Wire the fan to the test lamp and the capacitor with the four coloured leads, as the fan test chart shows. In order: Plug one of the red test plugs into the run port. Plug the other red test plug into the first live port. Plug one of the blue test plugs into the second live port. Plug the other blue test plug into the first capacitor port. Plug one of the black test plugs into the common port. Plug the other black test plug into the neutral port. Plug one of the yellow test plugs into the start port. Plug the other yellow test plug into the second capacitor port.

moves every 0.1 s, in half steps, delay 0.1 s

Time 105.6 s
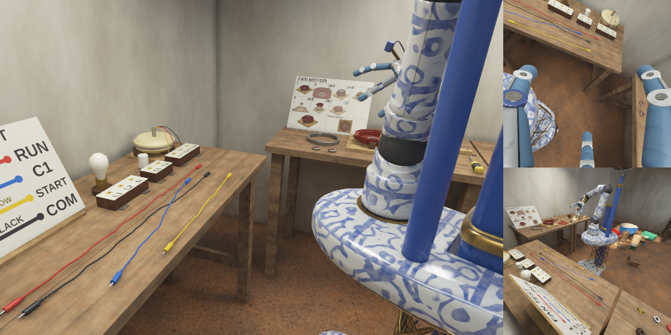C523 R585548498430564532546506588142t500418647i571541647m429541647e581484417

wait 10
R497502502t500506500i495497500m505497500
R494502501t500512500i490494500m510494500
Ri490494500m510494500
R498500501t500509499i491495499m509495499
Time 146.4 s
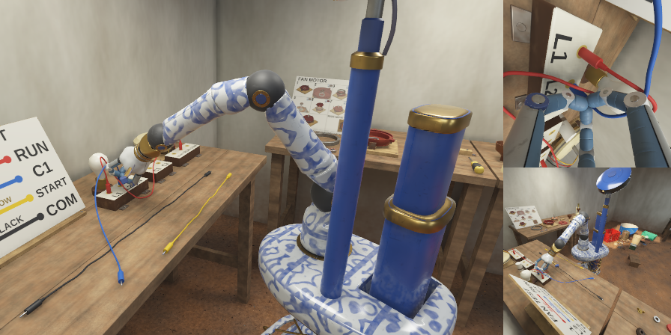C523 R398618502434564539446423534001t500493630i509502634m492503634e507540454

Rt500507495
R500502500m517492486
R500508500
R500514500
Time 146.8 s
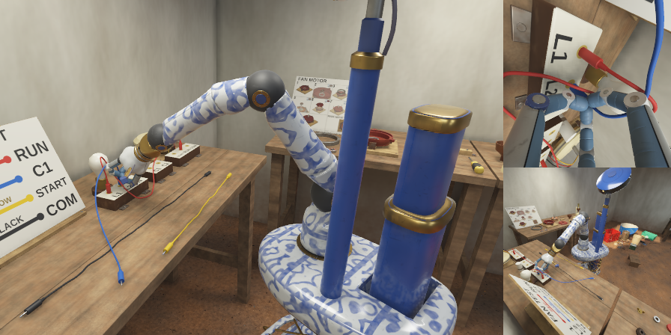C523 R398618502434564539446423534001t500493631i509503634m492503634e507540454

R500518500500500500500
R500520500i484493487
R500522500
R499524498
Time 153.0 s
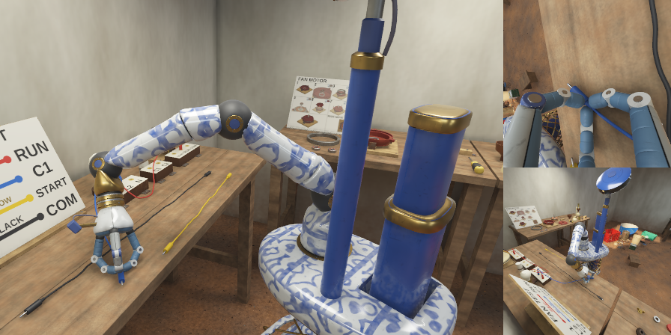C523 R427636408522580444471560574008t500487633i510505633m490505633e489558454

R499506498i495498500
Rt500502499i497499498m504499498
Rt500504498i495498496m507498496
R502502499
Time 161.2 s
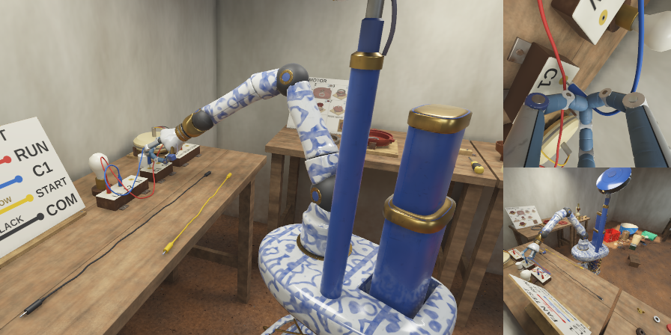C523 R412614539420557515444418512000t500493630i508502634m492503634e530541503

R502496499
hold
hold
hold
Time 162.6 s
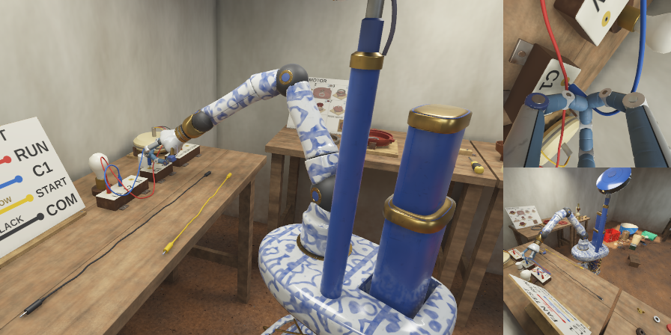C523 R412616539420558516444418512000t500493630i508502634m492503634e530541503

R502506499
R502506499
R501504497t500504497i487495490m513495490
Rt500505497i485494489m514494489
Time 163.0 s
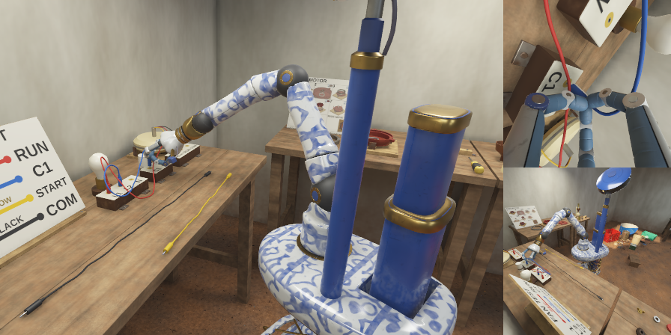C523 R412617539420557516444418512000t500493630i508502634m492503634e530542505

Rt500506496i484493488m516493488
Rt500507495i483492486m517492486
hold
R500502500
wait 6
R500510500
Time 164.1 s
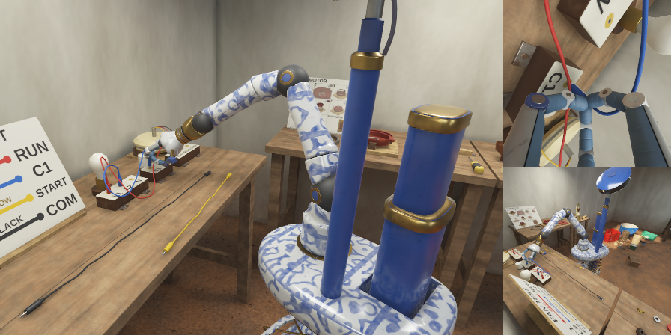C523 R412617539420558516444418512001t500493631i508502634m492503634e530542505

R502516499
R502520499
R500520500
R499526498
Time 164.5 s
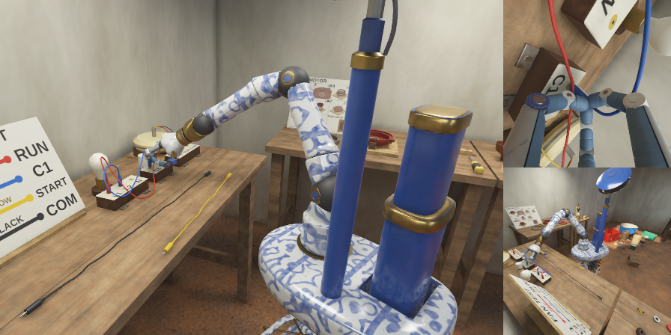C523 R413618539420557516444418512000t500494630i508503634m492504634e531543507

R499528498
R499526498
Rt500505496
hold
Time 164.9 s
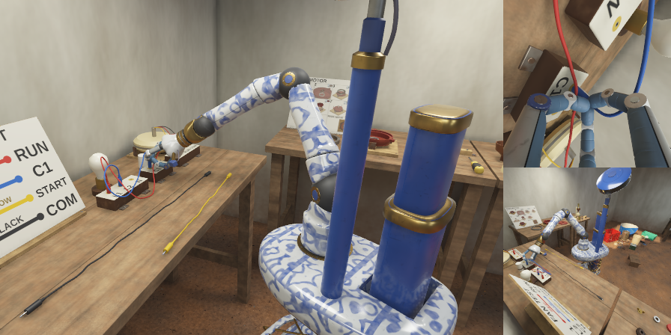C523 R413619539419557516444418511001t500495630i509505635m491506634e532545509

hold
hold
R497502502500500500500
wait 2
Ri482491486
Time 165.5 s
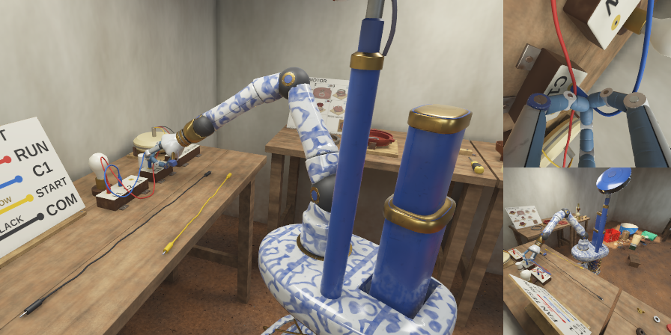C523 R413619539419557517444418511000t500495630i509504634m491504634e532544509

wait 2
Rt500503497i485493488m515493489
Rt500498500i493498494m506498494
R500504500t500492502i502503498m498502498
R497504499t500491502i504504498m496503498
R496502500i505504499m495503499
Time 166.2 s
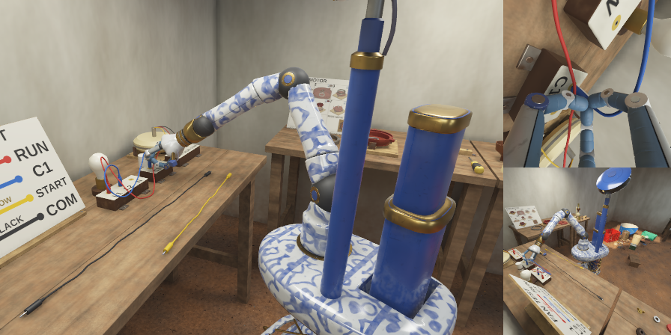C523 R413619539419557517444418511004t500491630i509505633m490505633e532544509

R496500500
Ri502501500m498501500
hold
R498500501
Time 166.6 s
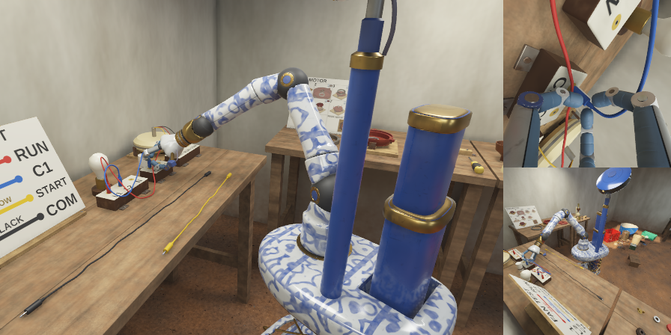C523 R412620539419557516444418511015t500485632i513508633m486508632e531545509

Rm501500500
hold
R500498500i499500500
R500496500i496498500m504498500
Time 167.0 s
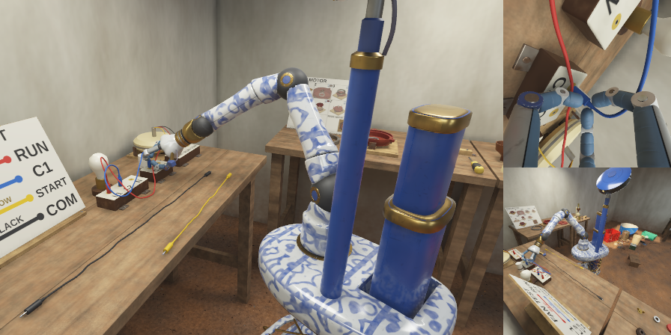C523 R412620539419557516444418511014t500485632i513508632m487508632e531545509

R500494500
Ri496497500m504498500
Ri496497500m504498500
R499500503i496497500m504497500
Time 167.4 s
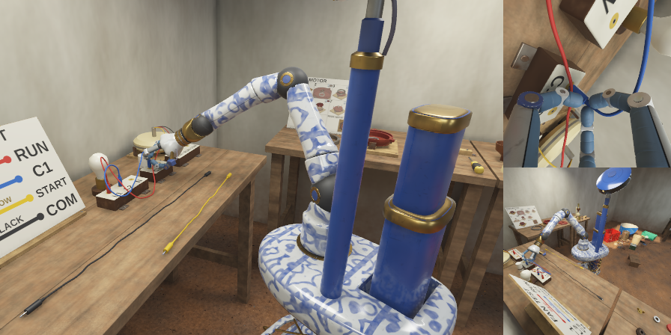C523 R412619539419557516444418511009t500485632i510505633m490506632e531544508

Ri498499500m499500500
Rt500504499i495498497m504497497
Rt500504498i495498496m505497496
Rt500504498
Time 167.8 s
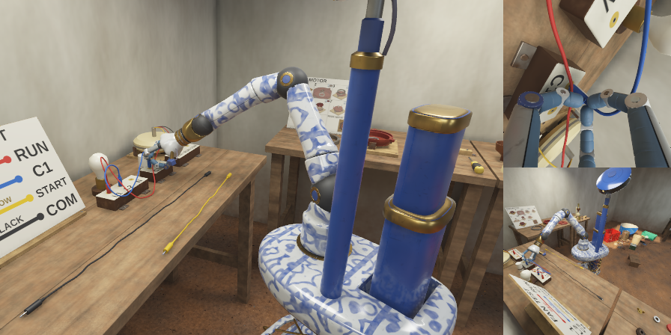C523 R412619539419557516444418511007t500486632i508505633m491505633e531544508

Rt500504498i494497495m507496495
Ri493496495
Rt500503499i492496494m508496495
Rt500504499m509495494
R498498501t500504498i491495493m510495493
Rt500504498i490495492m510494492
Rt500503499i488495492m511495492
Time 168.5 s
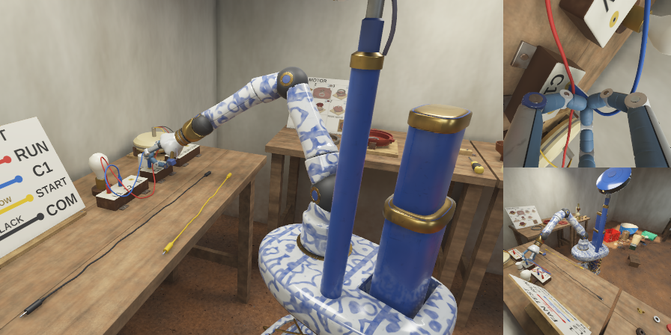C523 R412618540419557517444418511002t500491630i509503633m492503633e530544507

Rt500503499m512495492
Rt500504498i487495491m513495491
R500500500t500504498i486494490m513494490
Rt500505497i485494489m514494489
Ri484494488m515493489
Rt500506497m515493488
Ri484493488
R499506498
R499510498m516493488
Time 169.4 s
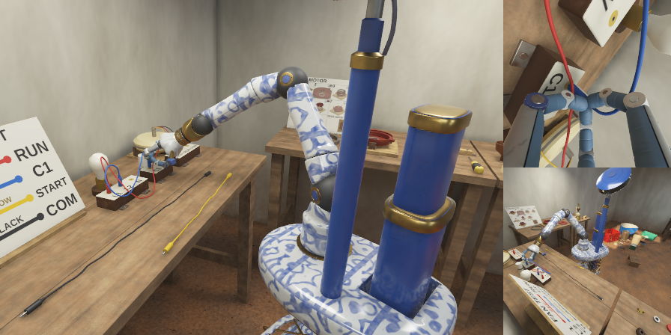C523 R412618540419557517444418511001t500492630i508502633m492503633e530544507

R500516500
R499522503
R498526501t500505497i484491487
R498530501
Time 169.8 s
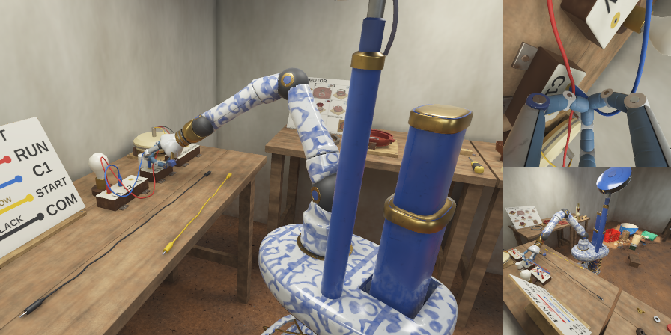C523 R412620539419556517445417511000t500494629i508504634m492505633e531545509

hold
hold
R497514502
R497504502
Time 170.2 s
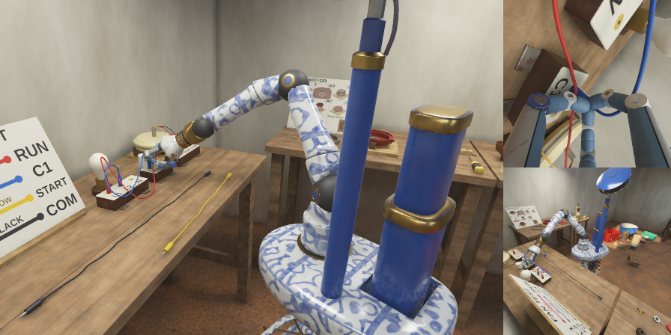C523 R412620539419556517445417511001t500495629i508506634m492506634e532546511

R496498500t500500499i489493491m510493491
R497494499t500492501i500500496m500500496
R498494501t500488503i507505499m493505499
R500494500t500488504i509507500m491506500
